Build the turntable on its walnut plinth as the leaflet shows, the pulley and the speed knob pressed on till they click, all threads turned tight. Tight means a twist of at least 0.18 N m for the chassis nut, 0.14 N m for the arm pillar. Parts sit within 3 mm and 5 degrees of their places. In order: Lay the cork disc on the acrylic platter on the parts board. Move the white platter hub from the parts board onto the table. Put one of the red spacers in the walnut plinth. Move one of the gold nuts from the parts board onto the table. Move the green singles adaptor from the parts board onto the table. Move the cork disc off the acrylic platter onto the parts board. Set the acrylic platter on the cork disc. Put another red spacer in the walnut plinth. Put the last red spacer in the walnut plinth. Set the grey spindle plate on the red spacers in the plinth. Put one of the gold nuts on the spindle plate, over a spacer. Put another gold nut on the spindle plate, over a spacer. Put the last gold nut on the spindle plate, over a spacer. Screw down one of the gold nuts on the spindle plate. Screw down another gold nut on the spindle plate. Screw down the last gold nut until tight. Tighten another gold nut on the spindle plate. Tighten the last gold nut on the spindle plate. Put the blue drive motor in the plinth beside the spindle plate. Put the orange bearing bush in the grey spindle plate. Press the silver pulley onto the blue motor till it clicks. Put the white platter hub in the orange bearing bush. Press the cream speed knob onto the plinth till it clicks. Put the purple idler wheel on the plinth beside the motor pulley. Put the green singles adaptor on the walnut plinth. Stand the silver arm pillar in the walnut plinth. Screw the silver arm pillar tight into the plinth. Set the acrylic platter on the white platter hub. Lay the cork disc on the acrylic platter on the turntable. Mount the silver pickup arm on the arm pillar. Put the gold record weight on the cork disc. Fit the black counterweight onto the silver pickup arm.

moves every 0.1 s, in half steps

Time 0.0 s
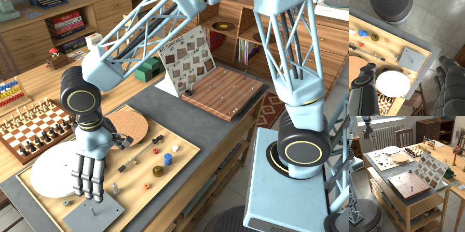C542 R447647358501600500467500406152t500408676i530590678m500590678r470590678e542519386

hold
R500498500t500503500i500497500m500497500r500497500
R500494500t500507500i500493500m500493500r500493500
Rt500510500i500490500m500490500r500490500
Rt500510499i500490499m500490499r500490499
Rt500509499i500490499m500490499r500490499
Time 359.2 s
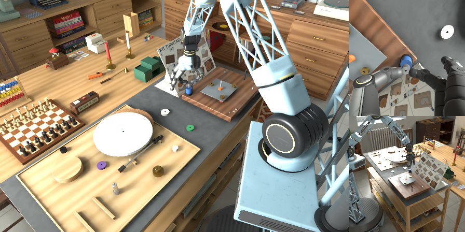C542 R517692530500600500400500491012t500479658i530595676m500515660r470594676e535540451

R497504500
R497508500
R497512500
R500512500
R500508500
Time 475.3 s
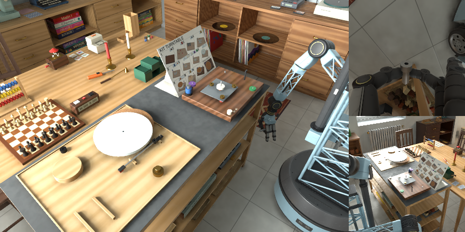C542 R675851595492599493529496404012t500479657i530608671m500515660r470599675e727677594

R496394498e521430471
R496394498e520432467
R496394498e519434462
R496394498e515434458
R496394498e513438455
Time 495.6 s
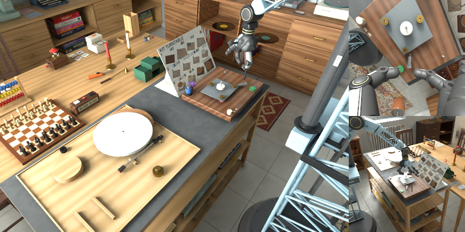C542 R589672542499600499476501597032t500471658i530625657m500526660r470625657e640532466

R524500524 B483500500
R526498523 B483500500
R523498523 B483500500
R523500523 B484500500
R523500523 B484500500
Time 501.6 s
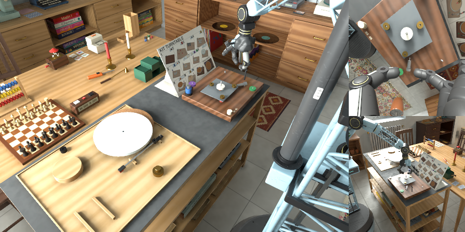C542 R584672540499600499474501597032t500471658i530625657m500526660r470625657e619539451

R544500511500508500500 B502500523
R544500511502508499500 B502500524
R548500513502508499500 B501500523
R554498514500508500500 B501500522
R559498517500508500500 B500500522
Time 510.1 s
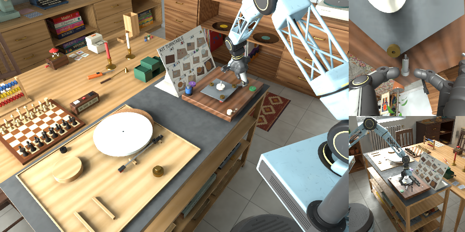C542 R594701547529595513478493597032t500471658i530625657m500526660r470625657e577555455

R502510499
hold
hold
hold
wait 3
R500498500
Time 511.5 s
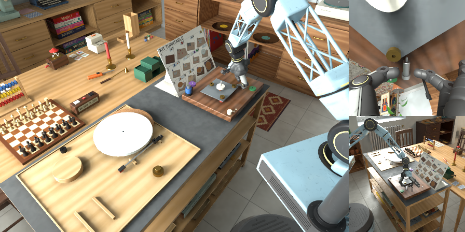C542 R595706547529595513478493597032t500471658i530625657m500526660r470625657e576558457

R500528500
R500512500
R500508500500500500500t500500501
hold
Rt500500502
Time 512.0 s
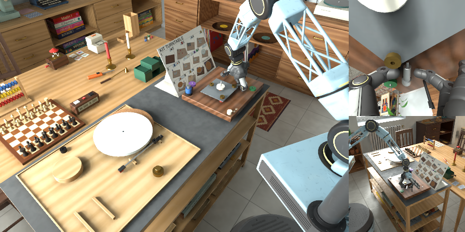C542 R595709546529595513478494597031t500472657i530625657m500526660r470625657e576560458

Rm500498500
Rt500503501m500495500
Rt500504501m500495500
Rm500495500
Rm500495500
Rt500502501m500495500
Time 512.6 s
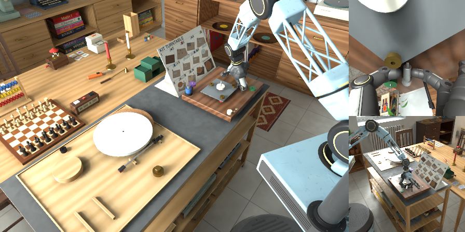C542 R595709546529595513478494597020t500475657i530625657m500519660r470625657e576560458

Rt500502501m500495500
Rt500503501m500495500
Rt500503501m500495500
Rt500500501m500500499
Rt500502500i500498502m500495497r500498502
Rt500505498i500494505m500489494r500494505
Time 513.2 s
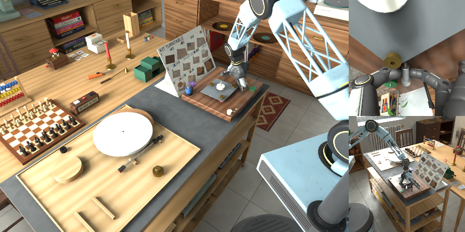C542 R595709546529595513478494597015t500477657i530624657m500515660r470624657e576560458

Rt500508497i500493506m500485492r500493506
Ri500492506r500492506
Rt500509497i500492506m500486492r500492506
Ri500492506m500486493r500492506
Ri500492506r500492505
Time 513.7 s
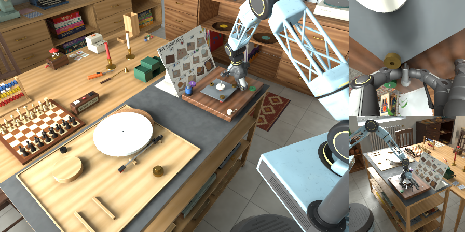C542 R595709547528595513478493597011t500478656i530618662m500513659r470613666e576560458

R500504500r500492505
R500502500i500492506r500492505
R500500500r500492505
R502496499
R500492497i500492505r500496502
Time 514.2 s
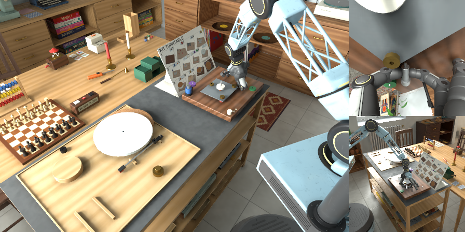C542 R595709547528595514478492597011t500479656i530615665m500513660r470602673e576559457

R500488497i500492505
R500484500i500492505r500498500
R501480502t500507498i500492505m500487493r500498501
R501480502t500504499i500492505m500492496r500496501
R500488500t500503499i500492504m500493496r500496502
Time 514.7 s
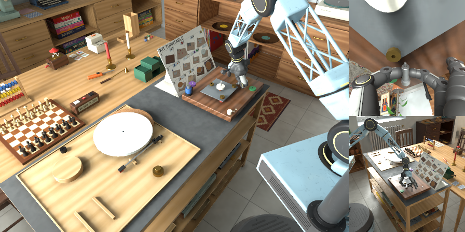C542 R595705547529595513478493597012t500478657i530603672m500514660r470597675e576557456

Ri500493503m500493496r500497501
Ri500495502
Ri500496502
R500498500
R498486504501502507500
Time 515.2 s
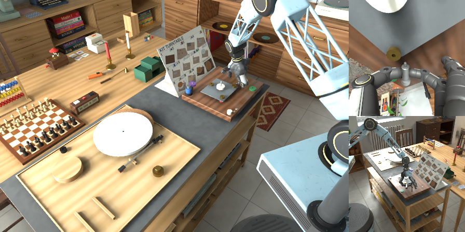C542 R595704547529595513478493597012t500478657i530595676m500514660r470594677e576557456

R497474510501506514500
R498474514501508524500m500492496
R495484517502510532500m500493496
R495490517503510533500t500505498m500491495
R495488517503510533500i500501500m500490494r500501500
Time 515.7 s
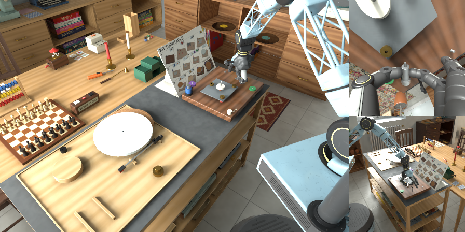C542 R593699551507599514488487598012t500478657i530594677m500514660r470594677e593550459

R494488518503510533500t500507497m500488493
R494488518502510534500m500487493
R494490518502510534500t500508496m500486492
R495490519502510534500t500509496m500485491
R495492519502510534500t500510496m500484491
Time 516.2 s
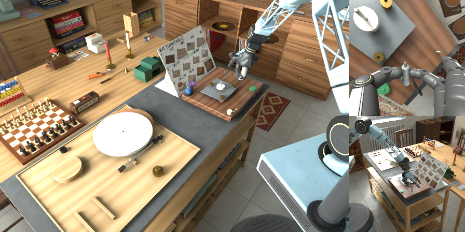C542 R590697555480597516502484599011t500479657i530595677m500513660r470595676e615548463

R496494518504512535500
R497494515504512535500
R498494514502510534500
R501496517502510534500
R501498517504510535500
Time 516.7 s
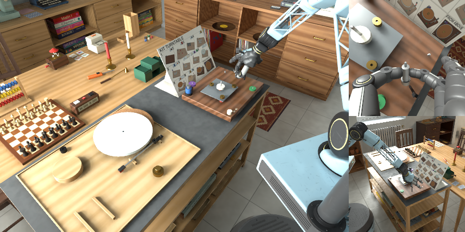C542 R589696560455587522516484597011t500479657i530595677m500514660r470595676e641552467

R501498514504510535500
R502498516503510536500
R502500516503510536500
R504500515504510535500
R506500513503512533500
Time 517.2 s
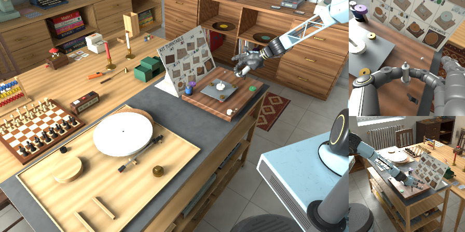C542 R589695564434570529529488595011t500479657i530595677m500514660r470595676e669566469

R506502513502512534500e606582498
R506504513503510536500e605592494
R506504513504510535500
R506504513504512535500
R506502513504512535500
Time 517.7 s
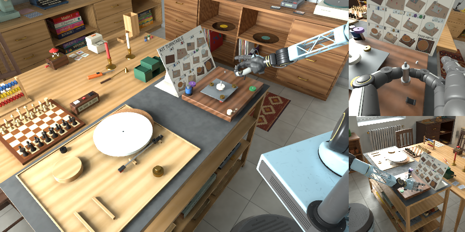C542 R590695568420548538541496591011t500479657i530595677m500514660r470595676e694588468

R506506513503510533500
R506508513503510533500
R503516510502508529500
R503522508502506522500
R501514504501504512500t500508497m500486493r500499500
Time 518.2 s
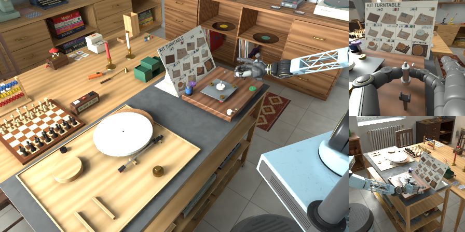C542 R591699571415528544547505588011t500479657i530595677m500514660r470595676e708615464

Rt500505498m500490495
R499500498501502502500t500504498m500492496
hold
hold
R502504499
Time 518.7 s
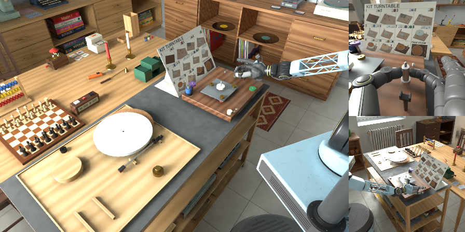C542 R590699571415526545548505588012t500479657i530595677m500514661r470594677e710619463

R500510500
R500512500
R500512500
hold
hold
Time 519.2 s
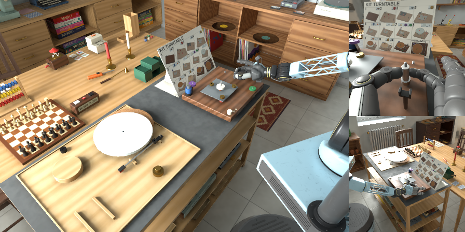C542 R591701571415526545548505588012t500479657i530595677m500514661r470594677e710621464

hold
Rt500502499m500496498
Rt500501500m500499500
Rt500499500m500501500
hold
Rt500499500m500501500
Rt500498500
Rt500494500i500502499m500505499r500502499
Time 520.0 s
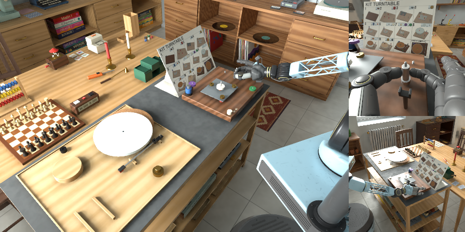C542 R591701571415527545548505588016t500477657i530595677m500516661r470594677e710621464

Rt500490501i500515491m500512499r500515492
Ri500517490r500517491
Rt500496500i500516490m500507499r500517490
Rt500500499i500515490m500502500r500515489
Rt500502500i500512491r500513490
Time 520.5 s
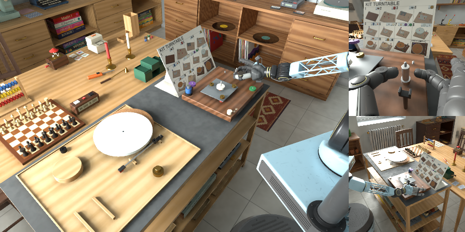C542 R591701571415526545548505588035t500469657i530615665m500527660r470614665e710621464

Ri500509493r500510492
hold
Ri500504496
Ri500502498
Ri500502498r500501499
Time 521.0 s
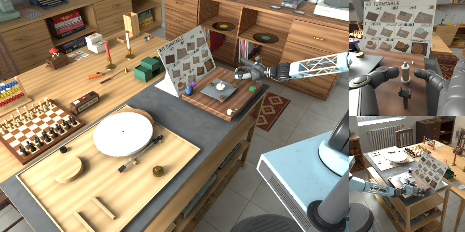C542 R591701571415526545548505588034t500470658i530622659m500527660r470624657e710621464

hold
hold
R500474500
R499450498499498498500i500503497
R499446498496496488500e479416506
R500460500493494475500e460388511
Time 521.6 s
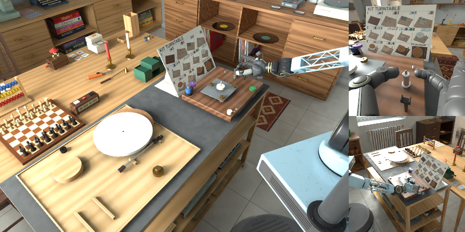C542 R591694571415530544547505588034t500470658i530622659m500527660r470625657e709611464

R498468501491492469500e440372514
R497476500490490467500e420370517
R498482501490490465500e407374517
R498486501488490461500e393378516
R498486501487490457500e374382515
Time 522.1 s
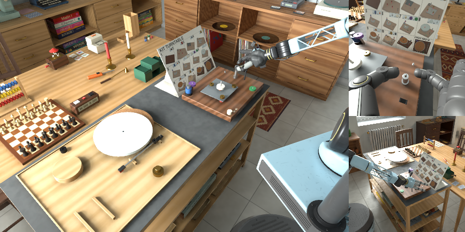C542 R591689571425557533540500591034t500470658i530622659m500527660r470625657e689580467

R497486500487488454500e363392511
R496484501486488453500e358408507
R497486500484488451500e360428506
R497488502485488448500e365448507
R496490501485488448500e372466509
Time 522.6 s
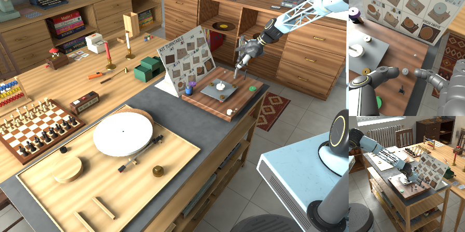C542 R591686570448583519531497595034t500470658i530622659m500527660r470625657e656560469

R496490501484486447500e382484511
R496490501484486444500e391502514
R496492501484488444500
R497494500486488450500
R494494499491492466500
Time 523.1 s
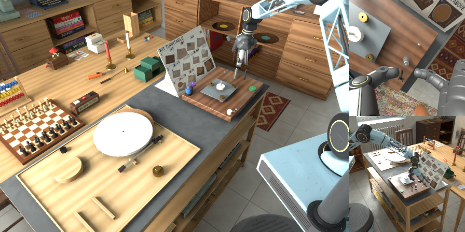C542 R592684570493600502518500598034t500470658i530622659m500527660r470625657e629560473

hold
hold
R502504499
hold
hold
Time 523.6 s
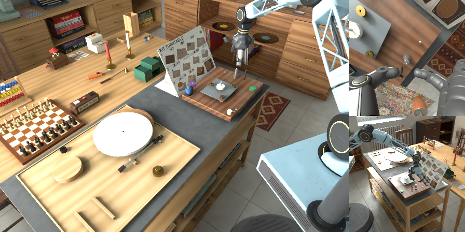C542 R592683570500600500517500599034t500470658i530622659m500527660r470625657e624560473

hold
R499502498
hold
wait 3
R503500500 B500500501
B500500502
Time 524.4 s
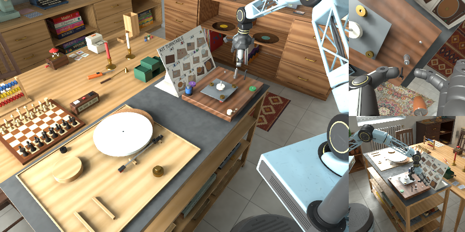C542 R592684570500600500517500599034t500470658i530622659m500527660r470625657e624560473

R504500502 B500500504
R506500501 B500500505
R508500501 B500500506
R514498502500502500500 B500500507
R518498504 B500500508
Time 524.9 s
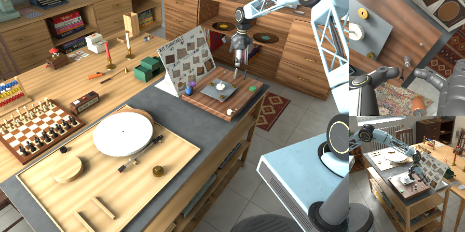C542 R590684569500600500515500599034t500470658i530622659m500527660r470625657e623560473

R521500504500504500500 B500500509
R524500504 B500500509
R525500506500504500500 B500500510
R528500506500504500500 B500500512
R531500507500504500500 B500500513
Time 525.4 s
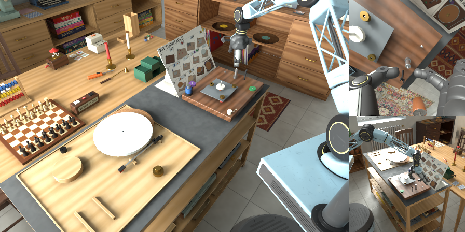C542 R588684569500600500515500599034t500470658i530622659m500527660r470625657e621561473

R533500507500504500500 B500500514
R539498508500504500500 B500500515
R542500508500506500500 B500500516
R545500508500506500500 B500500517
R547500509500506500500 B501500520
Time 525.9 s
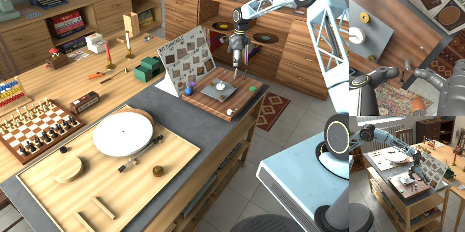C542 R586685570500600499514501599034t500470658i530622659m500527660r470625657e620560472

R548494503500506500500 B501500520
R553490499502506499500 B500500520
R562490502502508499500e527514512 B500500520
R566496506500508500500e529522518 B500500520
R569502510498508501500 B500500520
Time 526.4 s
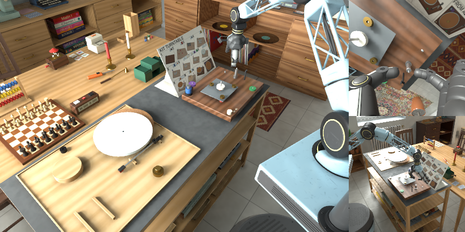C542 R584684569501600499513501599034t500470658i530622659m500527660r470625657e619557470

R567502511500508500500 B499500520
R567500511501510502500 B499500521
R565500512501508502500 B500500522
R567502514500508500500 B500500523
R565502512499508498500 B500500524
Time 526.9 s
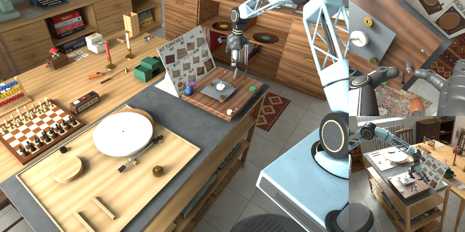C542 R584684569500600500513500599034t500470658i530622659m500527660r470625657e618558469

R570500511500510500500 B500500525
R572498514500510500500 B500500525
R575500515500510500500 B500500525
R575502515500510500500 B500500525
R578500515502510499500 B500500525
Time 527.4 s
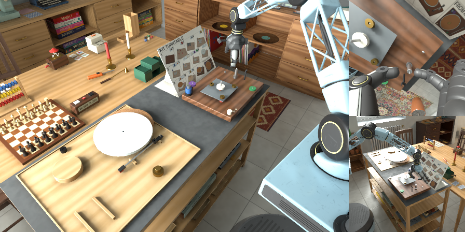C542 R583684568500600499513501599034t500470658i530622659m500527660r470625657e615558469

R578500515502510499500 B500500525
R578500515500510500500e529528518 B500500526
R575500515500510500500 B500500526
R578502515500510500500 B500500526
R578500515500510500500 B500500525
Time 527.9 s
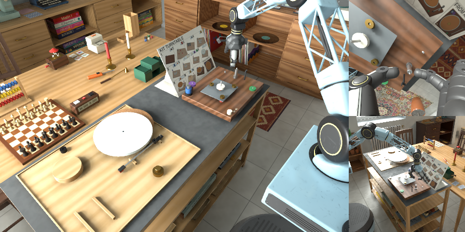C542 R582684568500600499513501599034t500470658i530622659m500527660r470625657e614559468

R581500515500510500500 B500500525
R581500515500510500500 B500500526
R578502515500510500500 B500500526
R576502516500510500500 B500500525
R578500515500510500500 B500500524
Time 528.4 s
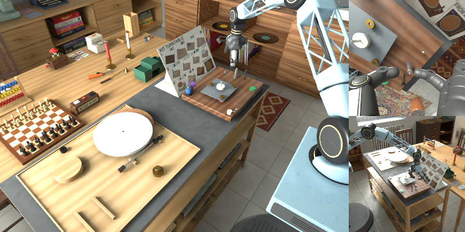C542 R582683568500600499512501599034t500470658i530622659m500527660r470625657e612560468

R579502517500510500500 B499500524
R574504516500510500500 B499500524
R570504518500510500500 B499500523
R569504520502510499500 B499500522
R569504520502510499500e533508510 B499500522
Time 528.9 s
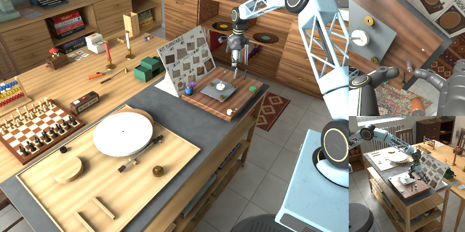C542 R585684568500600500513500599034t500470658i530622659m500527660r470625657e610563468

R565504518500508500500e536506507 B500500523
R564498513500508500500e532504505 B501500523
R563498512500508500500e531502504 B501500522
R565498512500510500500 B501500520
R565500515500510500500 B501500519
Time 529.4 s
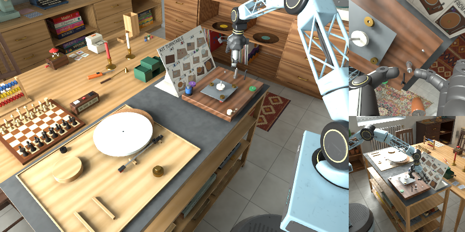C542 R584684568500600500514500599034t500470658i530622659m500527660r470625657e610564468

R564500513500508500500 B501500519
R557500511500506500500 B500500519
R557500511502508499500 B500500517
R557500511500508500500 B500500516
R553500512500506500500 B500500515
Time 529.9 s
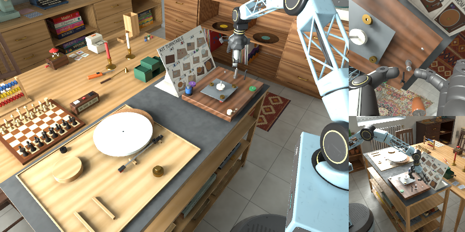C542 R586684569500600500514500599034t500470658i530622659m500527660r470625657e609564467

R549500510500506500500 B500500515
R545498508500506500500 B500500514
R543498509499506498500 B500500513
R543500509499506498500 B500500511
R540500509500506500500 B500500510
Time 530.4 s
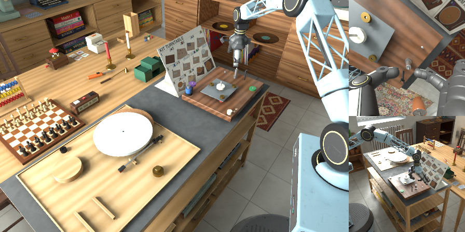C542 R587684569500600499515501599034t500470658i530622659m500527660r470625657e608565467

R536500507 B500500509
R532498505502504499500 B500500509
R528500506502504499500 B500500508
R524498504500504500500 B500500506
R524500504 B500500505
